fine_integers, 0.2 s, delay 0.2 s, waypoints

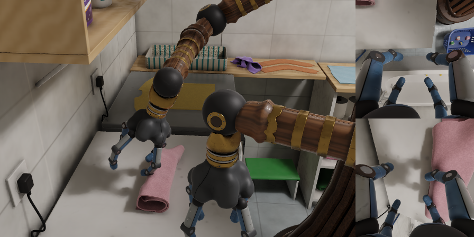R 781 -159 88, 33 -16 -93, -30 92 -26, 114, tips 0 -85 179, 49 0 179, -1 49 179, -77 0 179. L 690 231 149, 0 0 -100, -94 -34 0, 90, tips 0 55 179, 54 0 178, 0 -55 179, -55 0 179. Camera 949 732 723, -28 -83 -48, -95 32 0
78119,-15943,8750,-4951,27769,-3113,11416,0,-8476,17880,4929,-3,17850,-74,4899,17881,-7723,-27,17906,69009,23053,14905,25677,-18024,-5,9004,0,5503,17852,5447,-12,17850,19,-5461,17912,-5527,-21,17913

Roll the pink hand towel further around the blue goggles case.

78382,-16033,8718,-4935,27693,-3186,11491,0,-8555,17840,4945,31,17861,-28,4969,17901,-7741,-44,17835,68964,23095,14851,25758,-17980,0,8937,0,5479,17834,5535,-1,17856,19,-5448,17918,-5522,-21,17924
